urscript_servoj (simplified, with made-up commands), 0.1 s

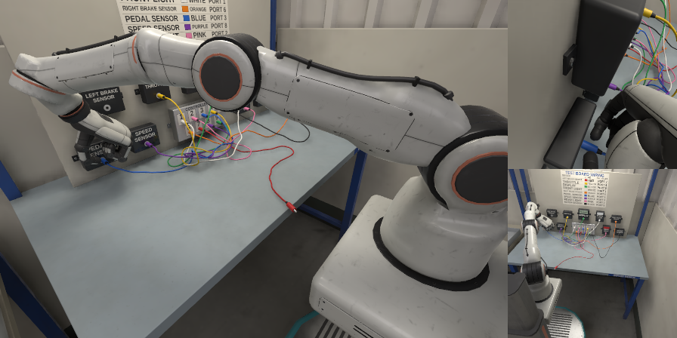R joints -24 67 32 -57 95 98, 847 227 65, 30 21 -93, 0 -97 -23, 8, tips 23 45 155, 26 88 157, 10 62 94, -14 60 83, -32 59 74. Torso joints 487. Base. Camera 89 422 422, 56 -64 -52, -76 -65 -2
servoj([-0.4131, 1.1705, 0.5573, -1.0016, 1.6537, 1.7114])
rq_move(239)
set_thumb([0.023, 0.045, 0.155])
set_index([0.026, 0.088, 0.157])
set_middle([0.010, 0.062, 0.094])
set_ring([-0.014, 0.060, 0.083])
set_little([-0.032, 0.059, 0.074])
set_torso([0.487])
set_base([0.000, 0.000, 0.0000])

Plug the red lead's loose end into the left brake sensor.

servoj([-0.4130, 1.1654, 0.5659, -1.0004, 1.6498, 1.7149])
rq_move(241)
set_thumb([0.024, 0.046, 0.155])
set_index([0.025, 0.088, 0.156])
set_middle([0.009, 0.062, 0.103])
set_ring([-0.014, 0.057, 0.091])
set_little([-0.030, 0.056, 0.081])
set_base([0.000, 0.000, -0.0001])
